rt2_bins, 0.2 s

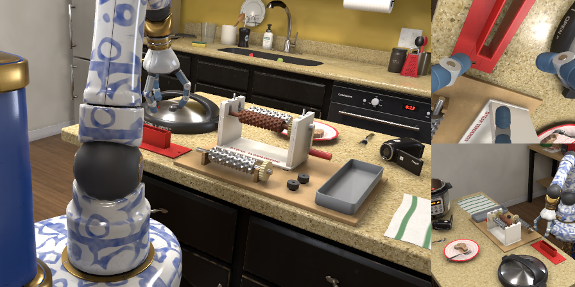R 478 212 130, 20 -1 -98, 98 0 20, 73, tips 0 -44 147, 39 22 147, -38 22 147. Base. Camera -429 -481 438, 81 47 -34, 53 -85 8

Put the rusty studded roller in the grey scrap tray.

0 134 96 143 128 107 128 125 128 128 128 128 128 128 128 128 128 128 128 128
